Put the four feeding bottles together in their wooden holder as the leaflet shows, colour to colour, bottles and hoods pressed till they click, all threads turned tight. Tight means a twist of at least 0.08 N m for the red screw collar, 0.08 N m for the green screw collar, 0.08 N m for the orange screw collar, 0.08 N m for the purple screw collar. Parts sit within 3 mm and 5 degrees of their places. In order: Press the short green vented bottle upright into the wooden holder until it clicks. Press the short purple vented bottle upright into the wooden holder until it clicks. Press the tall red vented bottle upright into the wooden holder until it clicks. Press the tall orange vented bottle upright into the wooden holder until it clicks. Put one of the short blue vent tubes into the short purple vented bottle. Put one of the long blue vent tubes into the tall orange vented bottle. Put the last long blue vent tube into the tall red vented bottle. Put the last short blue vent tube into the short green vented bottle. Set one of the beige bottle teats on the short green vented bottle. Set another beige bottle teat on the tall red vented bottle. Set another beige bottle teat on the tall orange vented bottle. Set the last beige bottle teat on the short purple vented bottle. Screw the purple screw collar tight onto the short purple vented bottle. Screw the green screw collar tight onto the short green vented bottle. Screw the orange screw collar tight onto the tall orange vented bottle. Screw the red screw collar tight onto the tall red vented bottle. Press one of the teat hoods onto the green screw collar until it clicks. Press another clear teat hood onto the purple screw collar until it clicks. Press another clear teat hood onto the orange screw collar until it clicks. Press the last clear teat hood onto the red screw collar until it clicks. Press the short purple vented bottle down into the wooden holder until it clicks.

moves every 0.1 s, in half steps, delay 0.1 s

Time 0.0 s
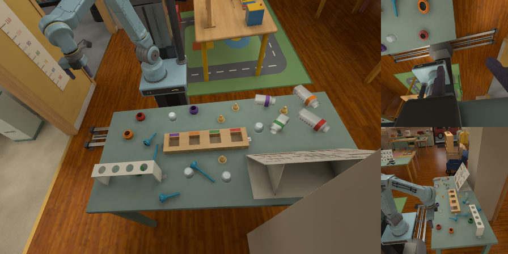C555 R367623412500600500400500498072e396566488

hold
R514494503500498500500
R533486509502494500500
R557476513504492501500
R576466517504488499500
R588460521504486499500
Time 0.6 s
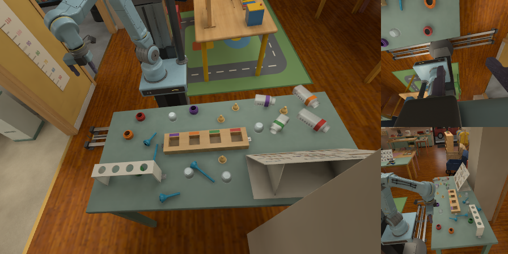C555 R376619414500600502400500493072e399565491

R591460524504486501500
R593462522504488501500
R591466522504488501500
R580476518504488499500
R562490514504490501500
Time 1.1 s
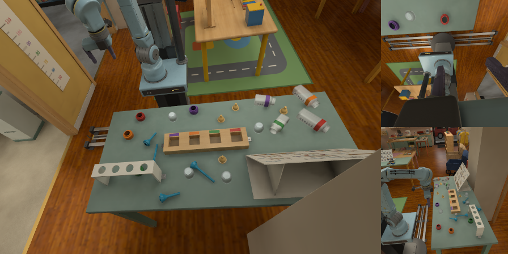C555 R401609420499600505402500481072e406564499

R537500509
R516502503
hold
hold
hold
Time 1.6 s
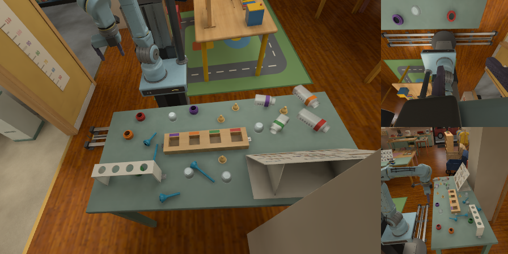C555 R408609422498600507403500478072e408564500

B500502500
R500500500 B500508500
B500517500
B500526500
B500534500
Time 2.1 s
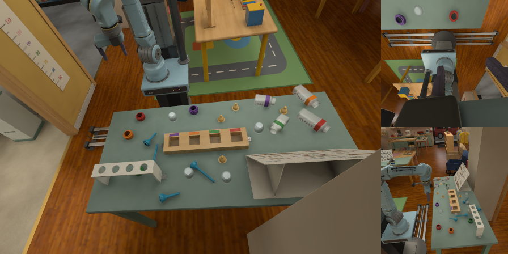C555 R413609422498600507403500478072e411564500

B500541500
B500547499
B500552499
B500558500
B500562500
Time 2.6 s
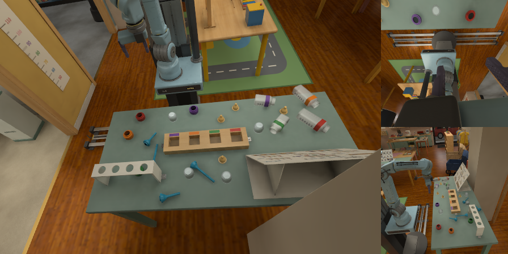C555 R441609422498600507402500478072e441564501

B500564499
B500565499
B500567500
B500568500
B500565500
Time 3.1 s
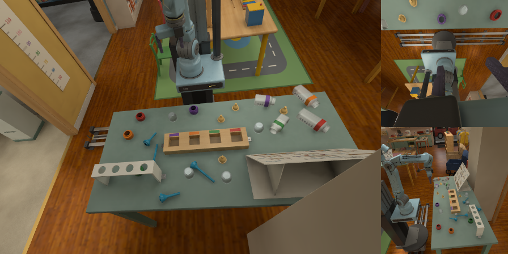C555 R478609423498600507402500478072e478564501

B500563499
B500559499
B500555500
B500550500
B500544500
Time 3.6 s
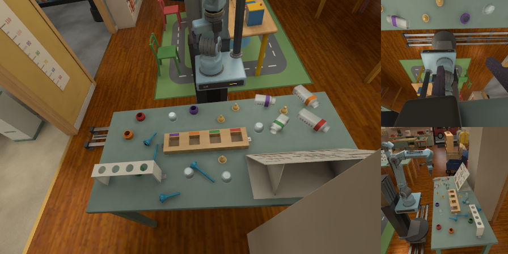C555 R507609423498600507402500478072e504564502

B500538500
B500530500
B500521499
B500513499
hold
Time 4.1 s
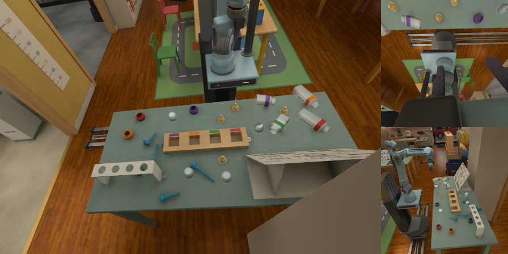C555 R525609424498600507402500478072e525564502

hold
hold
hold
hold
hold
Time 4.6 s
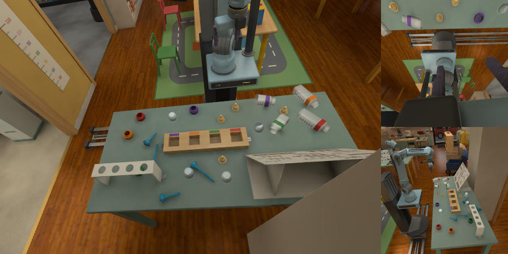C555 R524609424498600507402500478072e525564502

hold
B500507500
B500520500
B500534501
B500545501
B500553501
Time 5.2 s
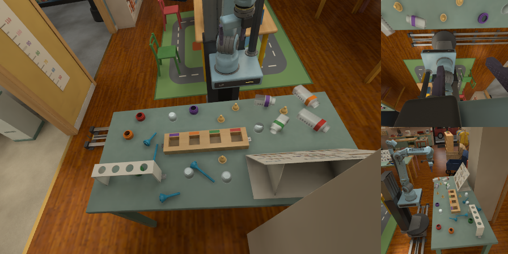C555 R535609424498600507402500478072e538564502

B500557500
B500557500
B500553501
B500545501
B500534501
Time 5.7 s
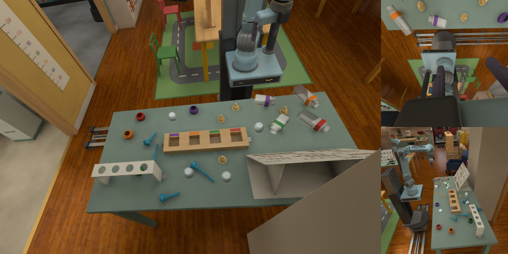C555 R566609424498600507402500478072e568564502

B500520500
B500507500
hold
hold
hold
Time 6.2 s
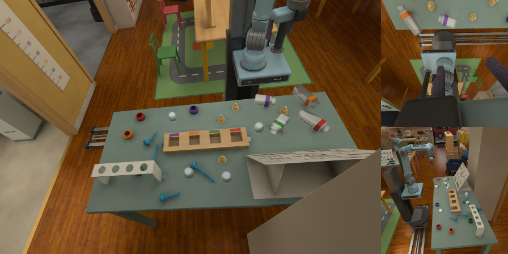C555 R573609424498600507402500478072e573564502

hold
hold
R498520487503484496485
R497544475504468491500
R493566462507452485500
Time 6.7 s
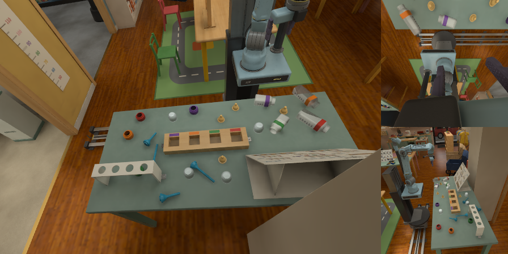C555 R573612423500600508405502470065e572564499

R494578456507440483500
R494586450506434481500
R494590450502432478500
R492590449501432476500
R492588449501434476500
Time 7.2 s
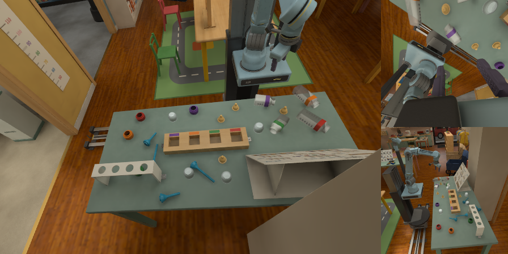C555 R571635410511598516440520422057e563568479

R492588447499434475500
R492586447497434473500
R492586447496436471500
R492586447494438470500
R492586447492436470500
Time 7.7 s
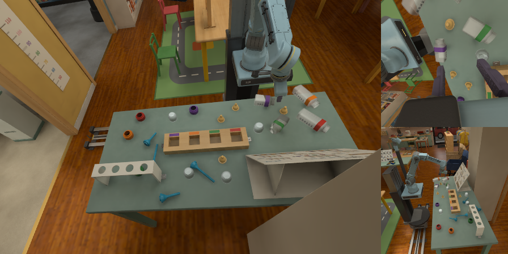C555 R569656397521594525497526404057e553578460

R491586443490436467500
R491584443488438467500
R492576445488444467500
R493562452489454471500
R493542462492466480500
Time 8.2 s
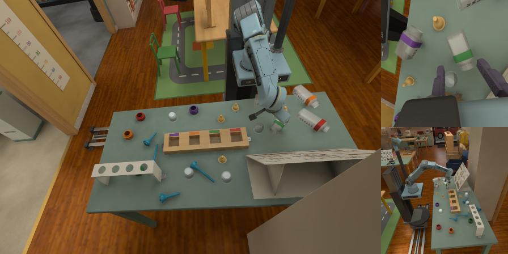C555 R567681380533588534561507421057e537605435

R496522479494480489500
hold
hold
hold
R495498503
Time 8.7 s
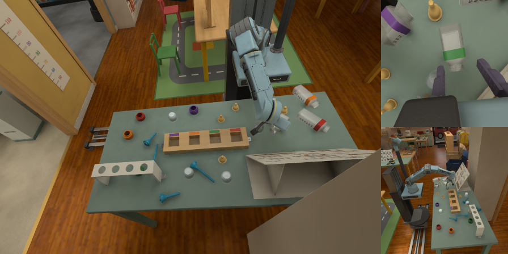C555 R566686376536587535571500429057e535609432

R491496506500502502500
R493498505
hold
hold
hold
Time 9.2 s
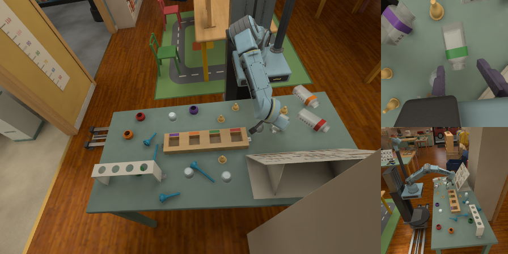C555 R565685377535587535570500429057e535608433

R515534515
R527566528
R528564526
R521546518
R516530511
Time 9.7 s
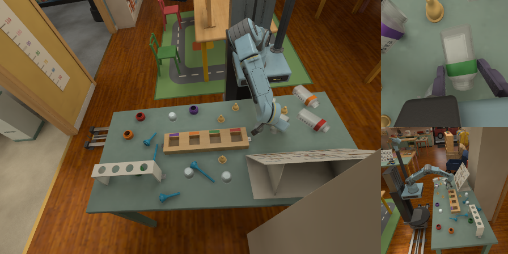C555 R570698382535587535570500429057e534611432

R510516502
R504506499
hold
hold
R500500500500498500484
hold
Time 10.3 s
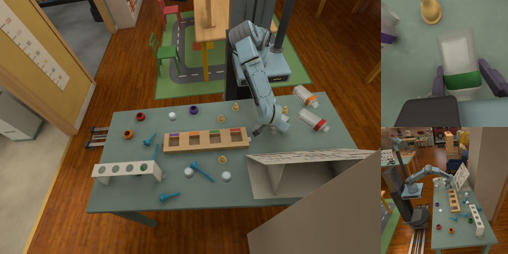C555 R571700383535587535570500429057e535612431

R500500500500500500500
hold
hold
hold
R500500500500500500490
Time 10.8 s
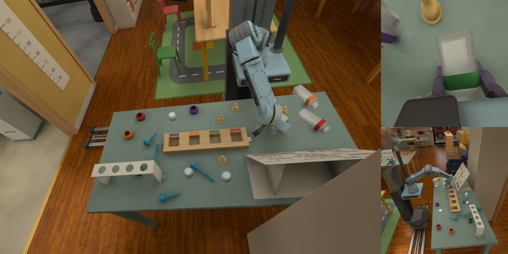C555 R571700383535587535571500429047e535612431

hold
hold
hold
hold
R500478500499500504500
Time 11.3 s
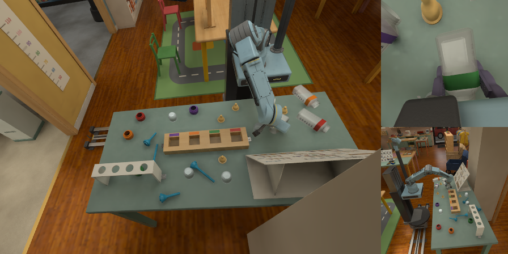C555 R571700383535587535571500429047e535612431

R496458499500502510500
R488442500500508522500
R474436495501512537500
R460436494499512545500
R449444492497512546500
